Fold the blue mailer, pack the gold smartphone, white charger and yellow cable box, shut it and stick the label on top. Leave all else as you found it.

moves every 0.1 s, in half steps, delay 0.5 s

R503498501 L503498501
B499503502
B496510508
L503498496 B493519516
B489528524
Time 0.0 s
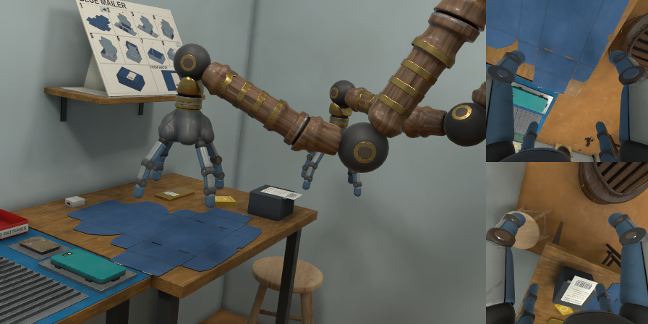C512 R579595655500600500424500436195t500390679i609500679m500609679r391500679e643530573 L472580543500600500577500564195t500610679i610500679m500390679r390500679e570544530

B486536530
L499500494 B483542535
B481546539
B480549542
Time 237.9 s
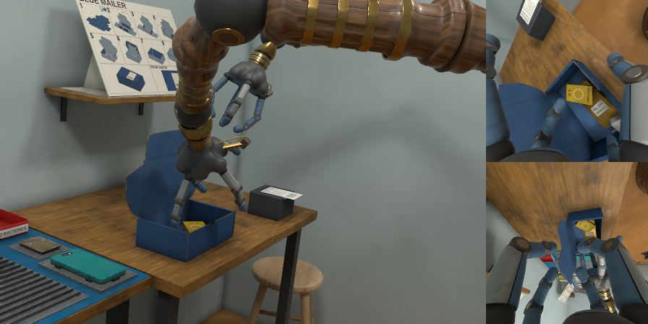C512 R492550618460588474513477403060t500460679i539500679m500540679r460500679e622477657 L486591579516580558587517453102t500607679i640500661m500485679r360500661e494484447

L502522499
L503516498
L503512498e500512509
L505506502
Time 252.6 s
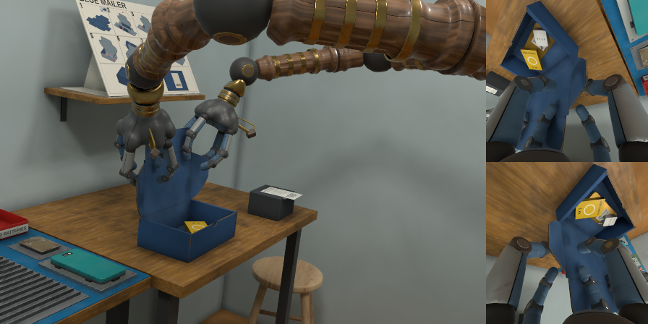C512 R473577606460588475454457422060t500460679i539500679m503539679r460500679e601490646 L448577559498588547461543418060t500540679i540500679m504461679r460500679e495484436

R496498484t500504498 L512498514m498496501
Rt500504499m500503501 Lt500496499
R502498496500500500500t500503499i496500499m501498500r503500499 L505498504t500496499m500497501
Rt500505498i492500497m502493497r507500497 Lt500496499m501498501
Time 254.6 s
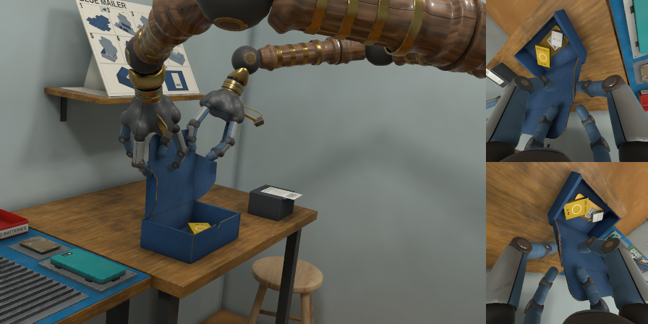C512 R479569605467590471445456429058t500461679i540500679m500539679r460500679e604485647 L452568555506590544472544414058t500537677i540500679m499460679r460500679e496478434

R545536482516472512500e520506512 L511486531486528515500
R545534482516470512500 L514492533486530515500
R545532482516470512500 L513492532486528515500
R546532481516472512500 L513492532487528517500
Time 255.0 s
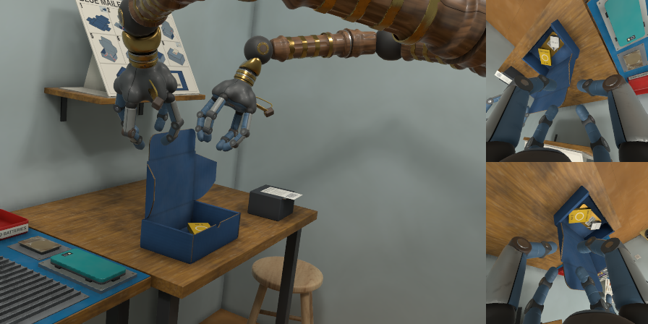C512 R487564607467590472461460417059t500461679i540500679m500539679r460500679e611482652 L450551546506590543462542417060t500540678i540500679m499460679r460500679e499469427

R546534481517472509500e516506507 L511492531487530517500e499486563
R544534480517472509500e513504507 L511492531487530517500e500486562
R541534479516472512500e513508507 L513492532487530517500e500490562
R536540482515474510500e509514504 L513494532486530515500e502494561
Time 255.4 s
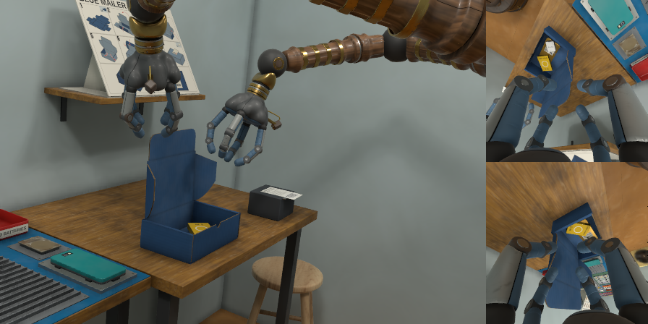C512 R496572604464590476485469406059t500461679i540500679m500539679r460500679e617483655 L451547552505594533442529424061t500540678i540500679m499460679r460500679e498465437

R524546486512478509500e500522500 L513492532486528515500e504492560
R500558491507486505500 L512492530487528517500e505492557
R479568496503494501500 L512494530487528517500e506494556
R474560499 L514502538489526513500e507500558
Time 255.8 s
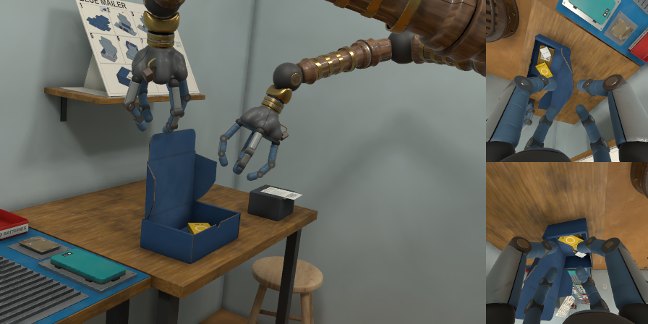C512 R505580599462590479508481402059t500461679i540500679m500539679r460500679e622483657 L453546558499597523424514437061t500540678i540500679m499460679r460500679e498461448

R480540497501500502500 L517506543493520511500
R491518500 L521512541495510507500
L520514532498504504500
L513508518
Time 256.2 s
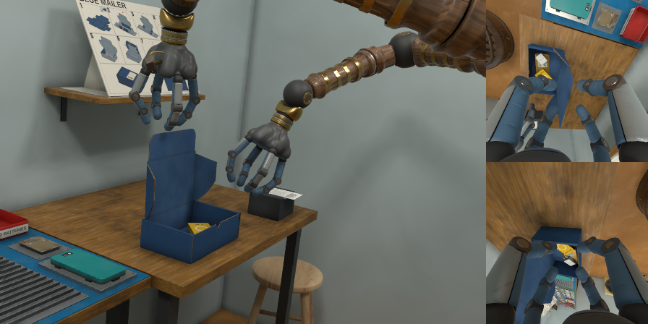C512 R509591597459589481525491404059t500461679i540500679m500539679r460500679e622487658 L455545565491599513411498455061t500540678i540500679m499460679r460500679e499458459

hold
hold
hold
hold
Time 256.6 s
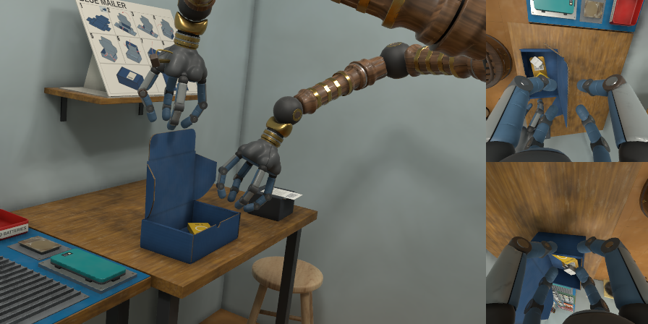C512 R505601597459589481526491404059t500461679i540500679m500539679r460500679e618495655 L458547574485599508405488470061t500540678i540500679m499460679r460500679e500458470

hold
R501498497 L502498496
hold
hold
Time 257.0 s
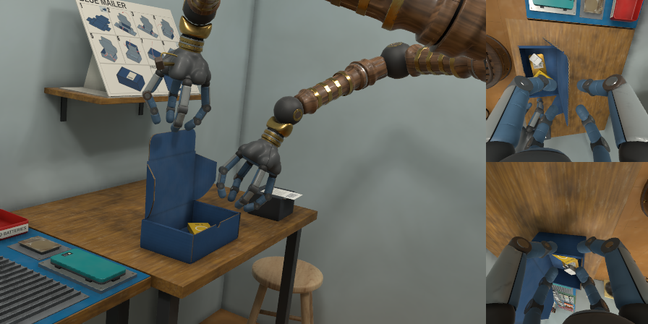C512 R505600597458589481526492404059t500461679i540500679m500539679r460500679e618495655 L460548577485599508405488470061t500540678i540500679m499460679r460500679e500459472

hold
R498504497t500505500i495500500m500495500r506500500 L499504498t500496500i495500500m501506499r505500500
R495512496 L497512499
R492522493t500505500i495500500m500495500r506500500 L496522500i495500500m500506500r505500500e498518517
R486528492t500505500i495500500m500495500r506500500 L495528503t500496500i495500500m500505500r505500500
R485530490t500505500i495500500m500495500r506500500 L495530503499502498500i495500500m500505500r505500500
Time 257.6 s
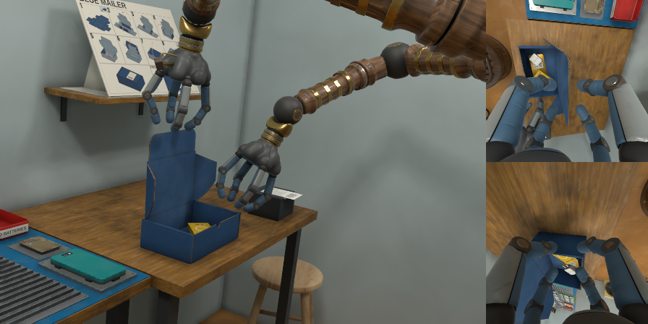C512 R505600597458589481526492404059t500461679i540500679m500539679r460500679e618495655 L460548576485599508405488470061t500540678i540500679m499460679r460500679e500459472

R486528492t500505500i495500500m500495500r506500500 L494530501t500496501i495500500m500505500r505500500
R490522494500502500500t500505500i495500500m500494500r506500499 L496520500t500496501i495500500m500505500r505500500
R495514496t500505500i495500500m501496500r506500499 L500510500t500496500i495500500m500505500r505500500
R501508497t500505500i495500500m503496501r506500500 Lt500494500i495500500m500505500r505500500
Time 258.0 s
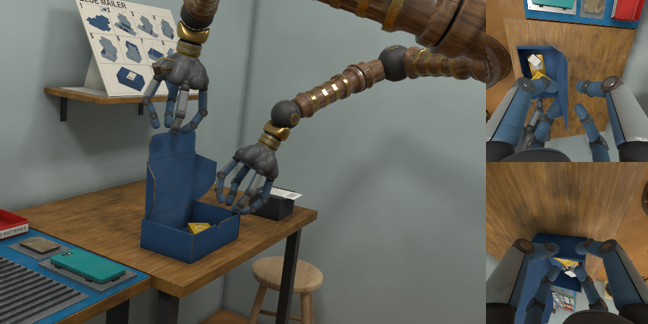C512 R503604596459589481526491404049t500466679i535500679m500534679r466500679e616497654 L458552577485599508405488470051t500536678i535500679m500465679r465500679e500460473

Rt500505500i495500500m503496501r505500500 Lt500494500i495500500m500505500r506500500
Rt500505500i495500500m503496501r505500500 Lt500495500i494500500m500505500r506500500
Rt500505500i499500500m503495500r506500500 Lt500494500i494500500m500506500r506500500
Rt500505500m502494500r501500500 Lt500494500i494500500m500506500r506500500
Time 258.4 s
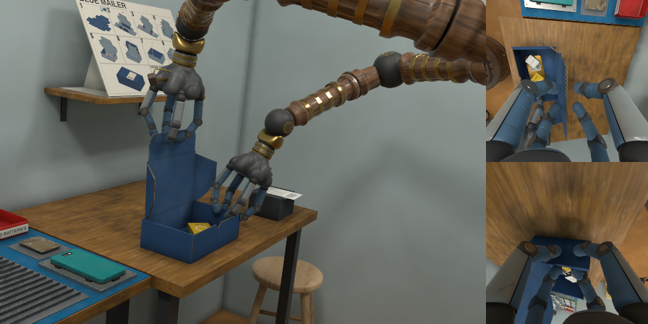C512 R499609595459589481525491404035t500472679i529500679m497527678r473500679e613502652 L457558578486599507405489471040t500531679i529500679m500471679r471500679e499465475

Rt500505500m502494499 Lt500495500i494500500m500506500r506500500
Rt500501500m501494500 Lt500494499i494500499m500506499r506500499
Rt500504498i495500498m501494497r508499497 Lt500494499i493500499m500506499r506500499
Rt500511494i484500492m501484491r519499491 Lt500495500i494500500m500506500r506500500
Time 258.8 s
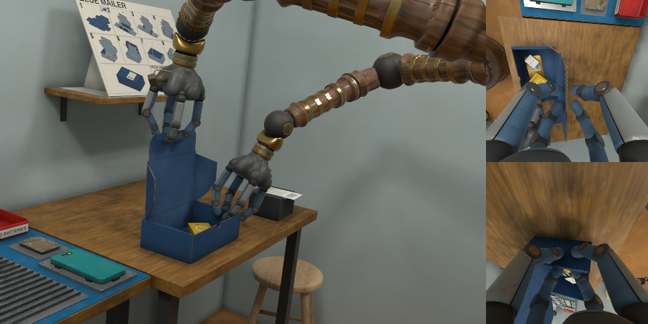C512 R499611595459589481525491404024t500479679i525500680m498522679r478500679e613503652 L457558578486599507405488471028t500524679i523500679m500477679r477500679e499465475

Rt500518489i474500485m501475483r528499484 Lt500496500i495500500m500505500r505500500
Rt500520487i473502483m500472480r529498481 Lt500497498i494500496m500506496r506500496
Ri479505487m501472481r526496483 Lt500490493i484501489m499516489r516499489
Rt500517489i485509491m502472481r525493484 Lt500483488i474501481m499525481r525499481
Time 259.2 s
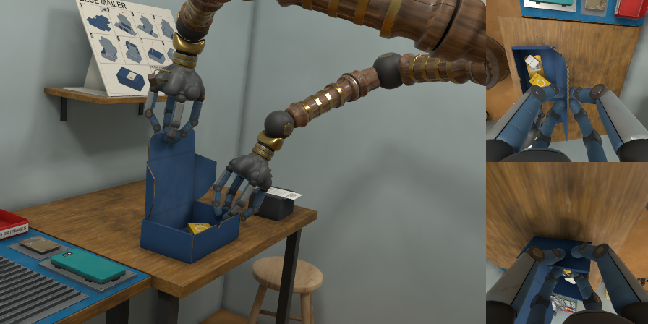C512 R499611595459589481525491404016t500481680i525500679m499517680r478501680e613503652 L457558578486599507405488471014t500517679i517500679m500483679r484500679e499465475

Ri486510492 L503498498t500482488i473501481m499526481r527499481
Ri486511492r524492484 Lm499525482r525499482
Lt500484490m498525483
R502496496i487512492r524491483 Li475502482
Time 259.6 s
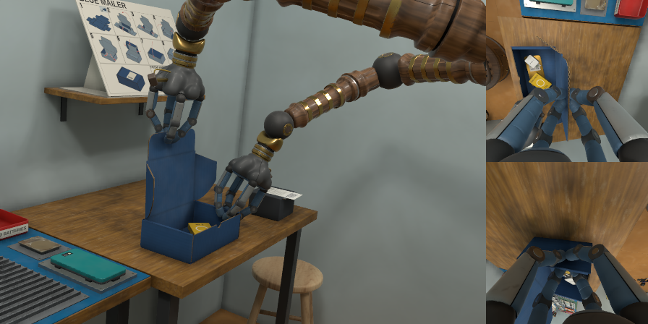C512 R499611595459589482525491404010t500485677i514494674m498515678r484504677e612503652 L457558578486599507405488471008t500514679i513499679m501486679r487501679e499465475

Ri487513492m503472480r525490483
hold
Rt499517489i487515492r525489483
hold
R503496498t499517489i488517493r525488483
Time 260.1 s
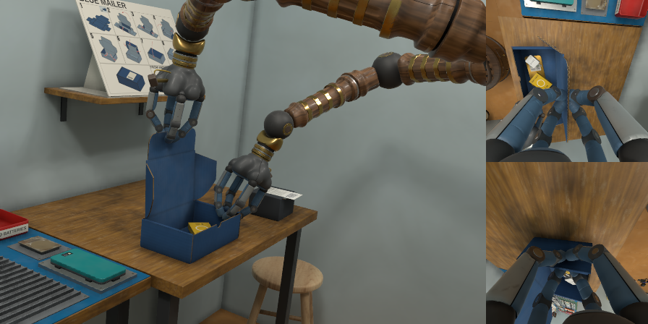C512 R499611595459589482525492403010t500485677i514495674m498515678r484504677e612503651 L457558578486599507405489471004t500512677i512499678m501488677r489501677e499465475

L502498496503500505500
Rt499517489i488518493m503471479r525486483 L506498494506500510500
L509498492510500517500e501478481
Rt499517489r525485483 L516498491515498526500
Rt499517489 L519500489518498531500i475503482m497524483r525498483
Rt499518489 L521502488519500533500
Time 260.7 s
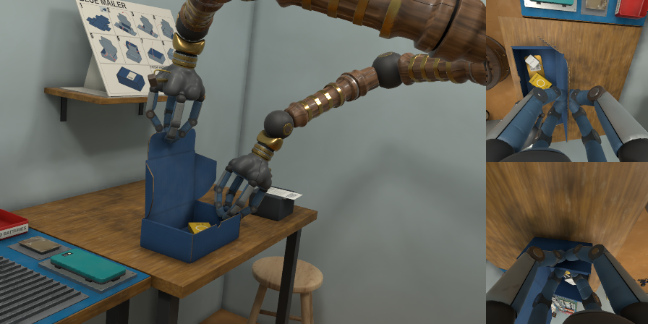C512 R499611594459589482525492403010t500485677i514495674m498515678r484504677e612502651 L457558578486599507405488471004t500512677i512499677m501488677r489501677e499466475

Rt498518489r525484482 L520504486517500534500e495504466
Rt498518489 L523506487517500534500e490522471
Rt498518489m504470479r526483482 L522510485519500533500t500483489i474504483m495524484r525496483
Rt498518489 L523514484519500533500
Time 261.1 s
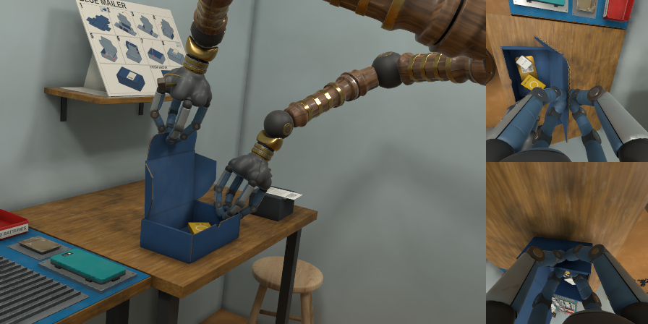C512 R499611594459589482525492403010t500485677i514495674m497515678r484504678e612502651 L459558577471594515408476469005t500512677i512499677m501488677r489501677e499460469

Rt498517489r526482482 L526518485517500534500
Rt498518488m504470478 L523522484518500536500
Rt498518488 L522528485520500535500e487566505
R502496499t498518488r526483481 L522534485519498533500i475505483
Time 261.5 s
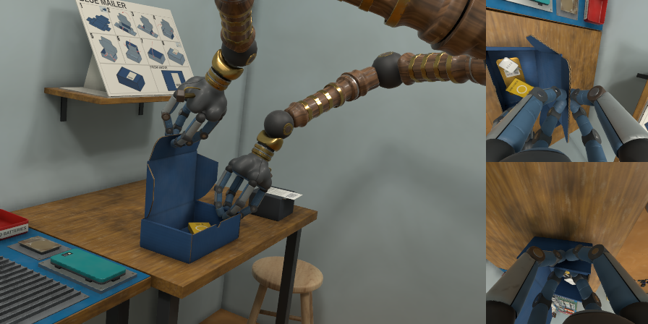C512 R499611594459589482525492403010t500485677i514495674m497515678r484504678e612502651 L463559575449582527416459465005t500513678i512499678m502488677r489501678e499457461

Rt498518488 L520538486516498532500
Rt498518488 L516542488516498532500
Rt497518488 L511544491516500532500
Rt497518488 L508546493516500532500
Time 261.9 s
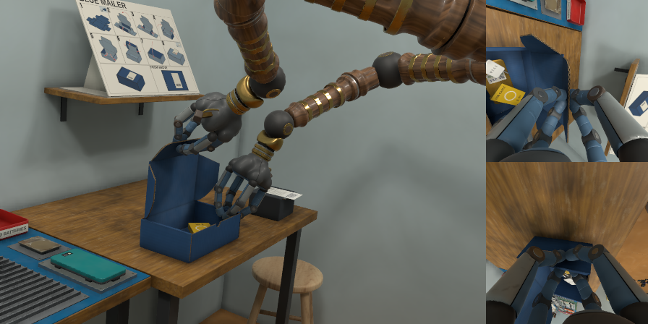C512 R499611594459589482525492403010t500485677i514495674m497515678r484503678e612502651 L467562572432563537427445459004t500512677i511499677m501488677r489501677e497464457

Rt497518488 L505542497514498529500
Rt497519488 L503534498509498520500e505570520
Rt497518488m504470477 L502526499504500511500i475506482m495523483r525494482e504550507
Rt497518488
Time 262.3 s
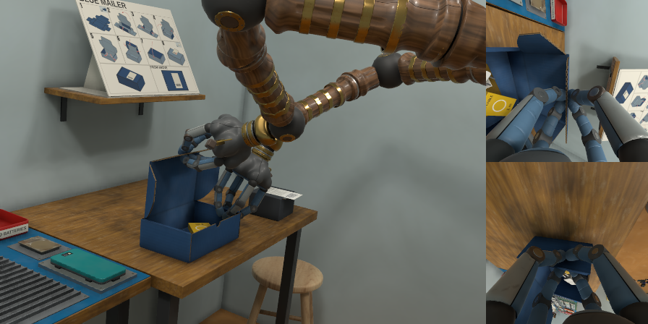C512 R499611594459590482525492403010t500485677i514495674m497515678r484503678e612502651 L471568570419539544442435451003t500512677i511500677m501489677r489501677e495479459

Rt497518488
Rt497518488 L501510497m495523484r525492482
Rt497518488m505470477
Rt497516490i489510494m504473481r523485484 Lt500486491i478504485m496520486r522493485
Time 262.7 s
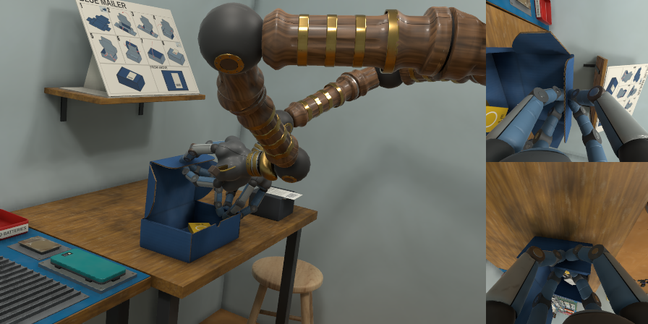C512 R499611594459590482525492403010t500485677i514495674m497515678r484503678e612502651 L472573570414518547455431444004t500512677i511499678m501489677r489503677e495495463

Rt499507496i496504498m502488493r510496494 L499504498493500492500t500494497i491503495m498509495r510497495
R503496498498502501500t500499500i501500500m500501500r499500500 L498498501490500487500t500501500i501500500m500499500r499500500
R507492496t500499500 L498486501485502478500t500501500
R511486496498504501500t500499500i502500500m500502500r498499500 L497474499483504470500t500502500i501500500m500499500r498500500
R525466500t500499499i503500500m501502499r498499499e516478512 L504460495482502469500t500502499i501500499m500498499r498500499
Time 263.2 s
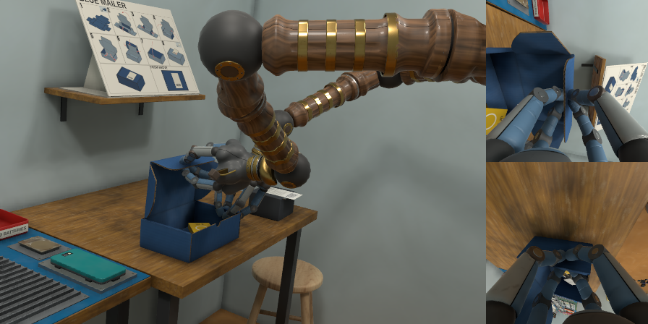C512 R499610594459590482525492403010t500485677i514495674m497515678r484503678e612502651 L472573570413516547456430443004t500512677i511499678m501489677r489503677e495498463

R541446507t500496499i506501500m501505499r496499499e533460522 L515452489482502469500t500504499i505500499m500495499r495500499
R561446511t500488501i514503503m502513500r489498500e548460528 L524450477486504471500t500512501i512501500m499489500r489499501
R577460510t500484501i519504504m503518500r485498501e558468529 L524454466490504471500t500520501i517501501m499484501r484498501
R556468521498492504500i515504504m502514501r488498501e552476523 L511472455496504468500t500519501i517501501m499483501r483498501
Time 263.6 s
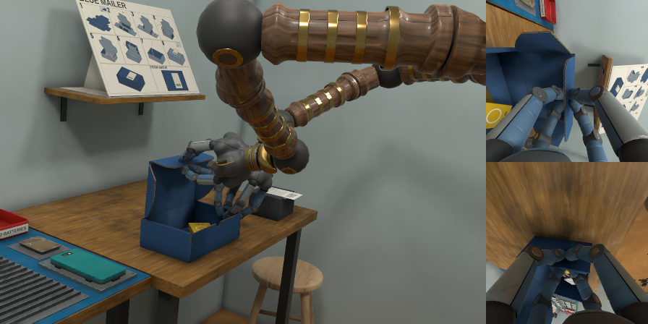C512 R500610594459589482523492403015t500482678i515494674m497517678r482504679e612502651 L471572570416529547448432448008t500514678i514499679m501486678r487503678e495493461

R521470537496482505500e539478517 L493492447502504467500t500509501i512500501m500488501r488498501
R488470548493474504500t500498501i502501501e524490510 L483504445506506467500m500493501
R468468553491472505500i500501501e520518507 L479506447506506469500
R459466558492472507500r499499500e521564504 L480506449507504471500
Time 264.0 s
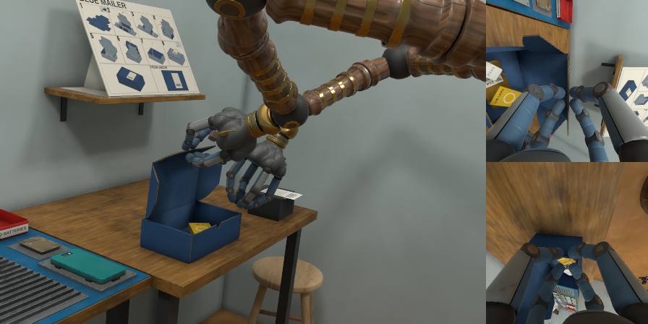C512 R510600596458589483522492403031t500475678i524496676m498525678r475502678e620495656 L475563567427551544432440457023t500523678i520500678m501480677r480503678e495475453

R458466563493470508500e512588498 L482506448507506468500
R455464567493470508500e491572489 L483506445507506468500e525466438
R450468563493470508500e466554480 L483508441506506467500e525472447
R448474550493476508500e450538476 L481510446506508469500e523460471
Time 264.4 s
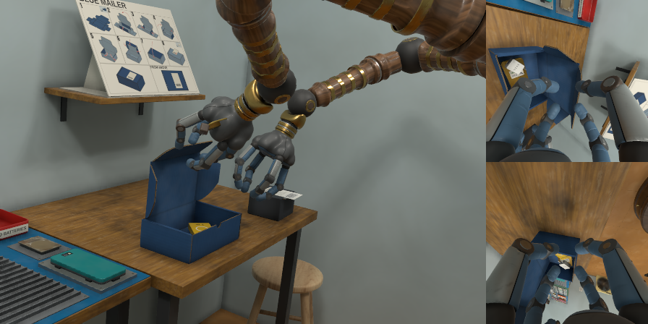C512 R513593604458587474536489407050t500465679i535499679m499535678r466501679e630490661 L475561556443567548418460459051t500536679i535500679m500466678r466500679e498464435

R457484529496486505500 L483508466504508479500
R467494512 L488508484501508490500
R475500505 L490506490499506494500
R476496507 L493506488499506494500e503464542
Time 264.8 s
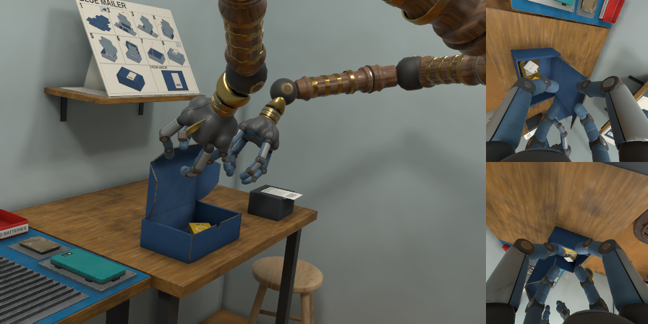C512 R503585618461583459557487419051t500465679i535500679m499535678r465500679e633503661 L472564545461576553410482460051t500536679i535500679m500465679r465500679e503457419

R476496507 L499508489498508492500e501472538
R475496505501500502500 L492506491499508494500e500476537
R477498504 L483506494501508497500e493508511
R481500504 L481510495501510497500e481576454
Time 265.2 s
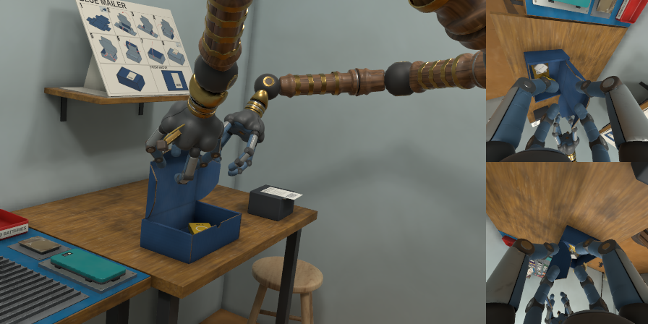C512 R493583623463580453564486425051t500465679i535500679m499535678r465500679e624508656 L469566538475578557406496466051t500536679i535500679m500465679r465500679e507449416

R482498501 L483512494501512497500e478618425
R482496501 L482512489501512497500e483622434
R484496500 L482512492500514496500e487606457
R489498501 L475516493500516496500e486606476
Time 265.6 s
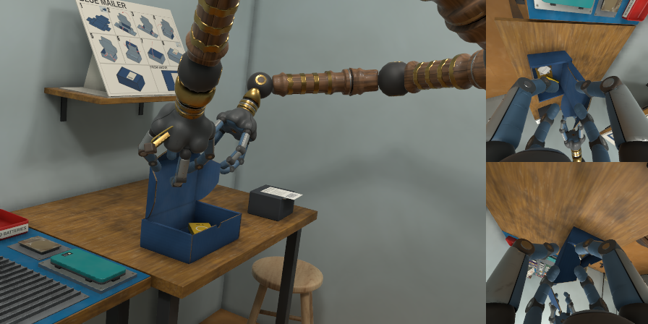C512 R488582625463580453565486425051t500465679i535500679m499535678r465500679e618509654 L466567536482580558404500471051t500536679i535500679m500465679r465500679e509441423

L467524494499524494500e486616487
L457530490498530492500
L452532488498532492500
L451532491498532492500
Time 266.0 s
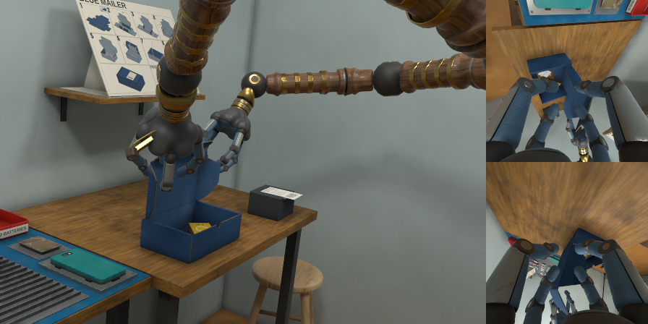C512 R483582626463580453565486425051t500465679i535500679m499535678r465500679e614509651 L462570535489580559402502479051t500536679i535500679m500465679r465500679e506459411

L450530501499530494500
R503498501 L450524517500522496500e473552591
L447514541498512497500e472530610
R503498501500498500500 L450502558498506501500e476520612
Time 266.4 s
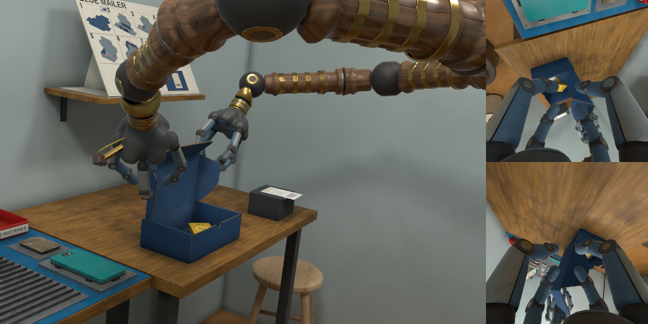C512 R482582626463580454564487425051t500465679i535500679m499535678r465500679e612509650 L453576533506581558400508499051t500536679i535500679m500465679r465500679e503482407

L462498554e484514594
R504496500500500500500 L477496536
L490496515
L499496503
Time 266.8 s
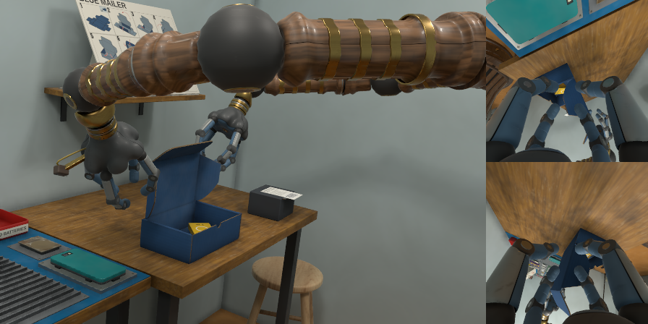C512 R482582626463580454564487425051t500465679i535500679m499535678r465500679e612509650 L442582534522580556403514518051t500536679i535500679m500465679r465500679e499499419

hold
hold
R502500499
hold
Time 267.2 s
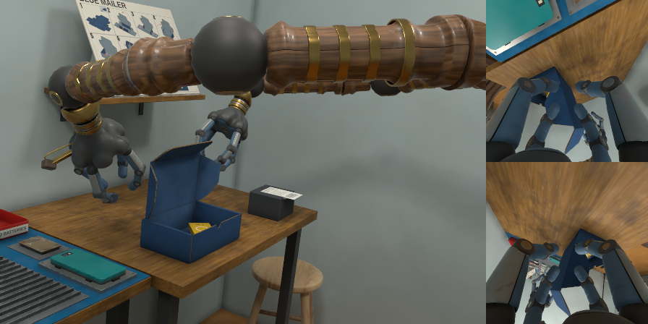C512 R482582626463580453565486425051t500465679i535500679m499535678r465500679e612509650 L434583544523580555403514520051t500536679i535500679m500465679r465500679e496502437

R503500501 L503496501
R503500501 L503496501
hold
L503498501
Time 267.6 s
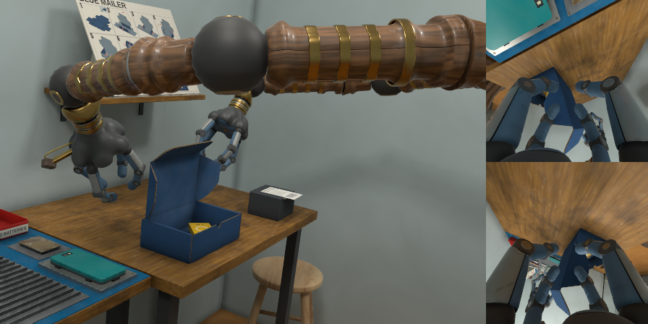C512 R482582626463580454565487425051t500465679i535500679m499535678r465500679e612509650 L434583544522581555403513520051t500536679i535500679m500465679r465500679e496502437

hold
hold
R498498497 L506498506
R493498488 L510498513
R485498478501500502500 L516498523
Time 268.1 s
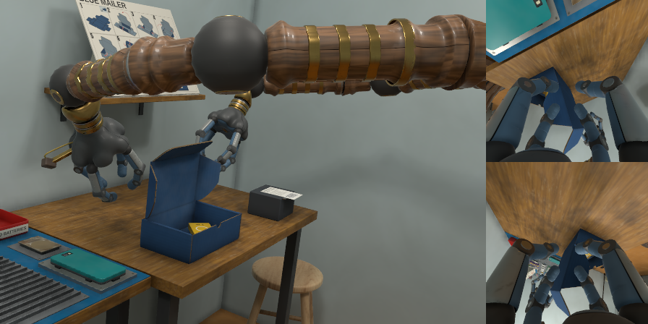C512 R482583626463580454565486425051t500465679i535500679m499535678r465500679e612509650 L434582544522581555403513520051t500536679i535500679m500465679r465500679e496501438

R481498470e471500482 L519496533501498502500
R489498465501498502500e480500486 L528498530
R503496461e494502494 L536498519
R512498461501500502500 L544498512
R515498457 L547498510501500502500e500494491
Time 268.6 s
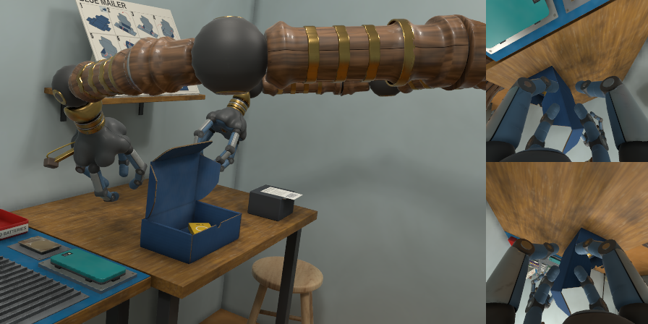C512 R480583624463580454565487425051t500465679i535500679m499535678r465500679e611509649 L435583546522581555403513520051t500536679i535500679m500465679r465500679e496502438

R518502458502500503500m500500501 L546502508502500503500
R521508463504500507500e511502507 L544506505503500505500
R528514468505500509500e523504512 L543512494507500508500
R537518472507500512500e535508517 L544518484510500513500m498496501
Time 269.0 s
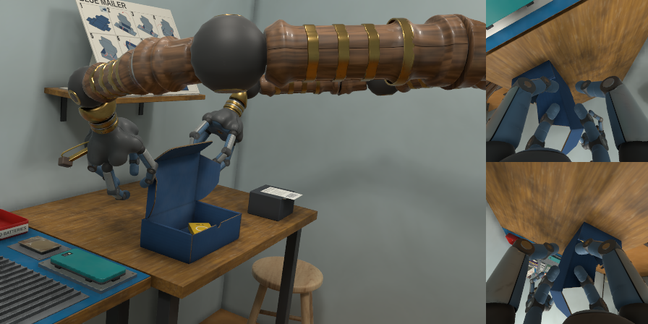C512 R478583617463580454566488426050t500465679i535500679m500535678r465500679e609509648 L441583552521581555403512519051t500536679i535500679m500465679r465500679e496501438

R543520474506500515500m498504502e543512519 L546520479509500516500m497495502
R544522475506500515500m498505502e542512518 L545520477508500514500m497494502
R540528477507498517500e537518513 L541526479510500513500
R533534481505498518500m498505502e533524509 L536534482511502512500m497495502r500499500
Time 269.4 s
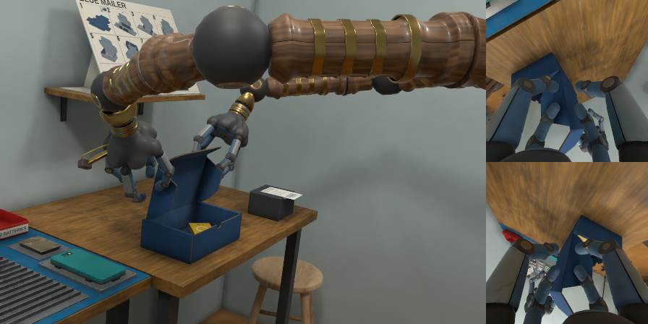C512 R482584608460580456566492425048t500465679i535500679m501533678r465500679e612508651 L450584553518580557402508519048t500536679i535500679m502468677r465500679e496499432

R529538482503496517500m498505501r501502500 L530538483513504511500
R526542485503496517500m497505501 L526542485513506511500m497496502
R521536488502496515500 L524536489512504509500m498496502e518552476
R516524491501498511500r502502500 L517524493508502507500r501498500e513534486
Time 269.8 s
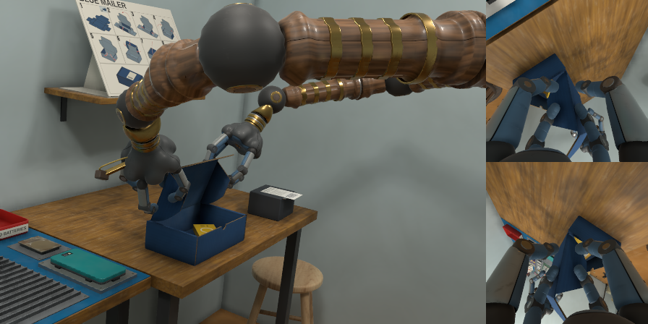C512 R490589603451578460566504425049t500465679i535500679m501533679r464499679e622508656 L459589549509578562402496519050t500536679i535500679m501466678r465501679e499499419

R510512494 L510512497505502504500e507524496
Rm497502501
R502502499500498500500 Lm498498501r502498499
Rm497501501r503502499
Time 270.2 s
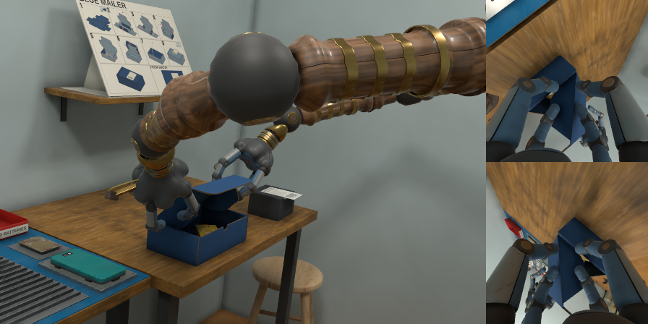C512 R496598600442572461567514427051t500465679i535500679m501536679r464499679e631514658 L464597545505572569403486522052t500536679i535500679m500464679r464501679e504507410

Rr504502499 Lm498499500
R502498499 Lm498500500
Rm498500500 Lr502499499
R503498501t500505500i495500500m499495500r503501499 L503498498t500504500i504500500m498496499r498499499
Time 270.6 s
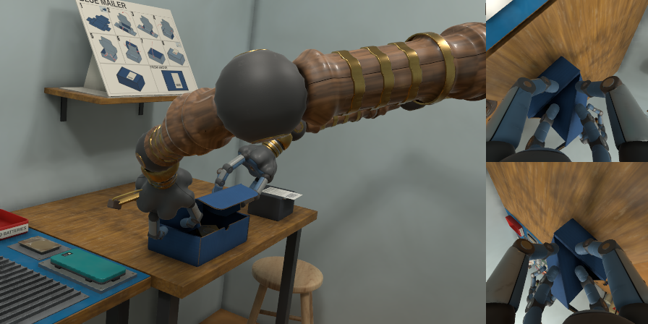C512 R497600599440570461567517428052t500465679i535500679m500537679r463500679e634518658 L466600545504570571404483522053t500536679i535500679m500463680r464500679e506512407

R507494505502502499500t500506500i494500500m500489499r502501499 L500494491497498499500t500506500i507500500m498493499r495499499
R514490513502504496500t500506500i494500500m500493499r502500499 L496490484i506500500m498492499r494499499
R522486522503506494500t500506499i494500499m500493499r502501499 L492484474495496498500m499493500r495500500
R522484531502506492500t500502499i497500499m500497499r505501499e507474508 L489476469492496498500m500495501r498501501e495466496
R515484542501504493500t500509495i485500493m500485493r518501493e504478507 L488460470493498499500m501500501e495456496
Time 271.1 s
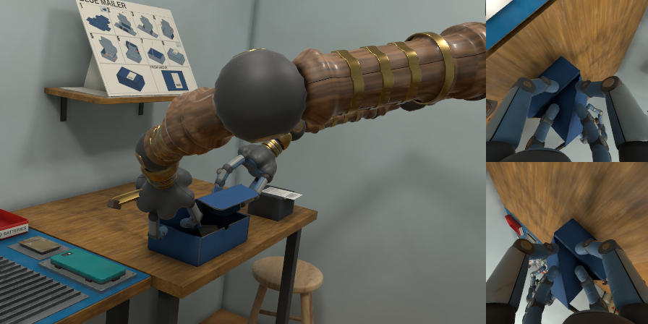C512 R497600599440570460567517428052t500465679i535500679m500537680r463500680e634519658 L466600545504570571404483522053t500536679i535500679m500463680r464500679e506512407

R500486553500504496500t500519489i471500483m500471483r532500484 L491444475495498498500m501503500
R481492559495504496500t500526484i464500475m500464475r538500476 L492420482
R463496553489506497500t500491505i511500506m500511506r490500506 L495404487497498499500e500440491
R452496529479510496500t500488508i516501510m501516510r486501511 L498406492495498498500m501501500e496426500
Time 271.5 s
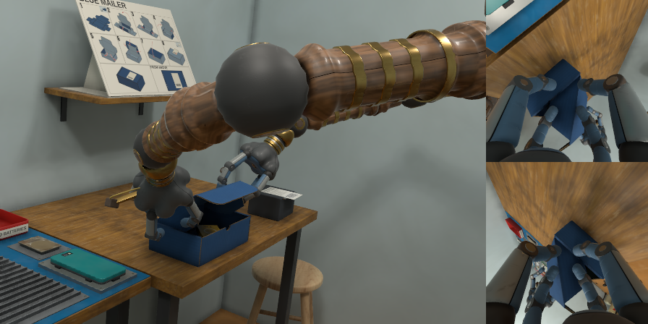C512 R499598602441572463566516427037t500472679i528500679m500529679r463499679e636515659 L464598541503572570403484521066t500541679i541500679m498456678r458499678e506509405

R449494508472514495500t500489506i512501508m501512508r486501509 L503420501489496497500e490420519
R448494497469516494500t500496503i507500504m500507504r494501504 L510446513480490493500
R447492496467518494500t500499501r500500501 L516462523473484492500
R448496493467518494500i502500501e453542465 L520472528470482492500
